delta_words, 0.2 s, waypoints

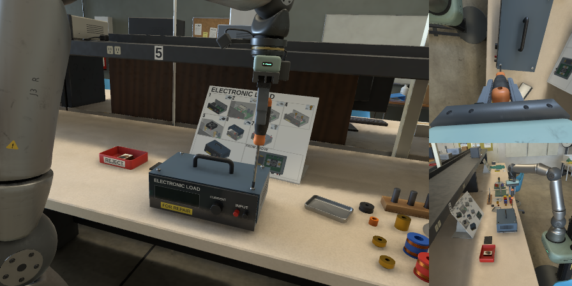R 103 119 575, 0 100 0, 14 0 99, 31. Base. Camera 388, 2 30 95, 100 -6 0

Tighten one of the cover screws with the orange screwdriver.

R left 1 down 5 cw 37 close 10 B501500500
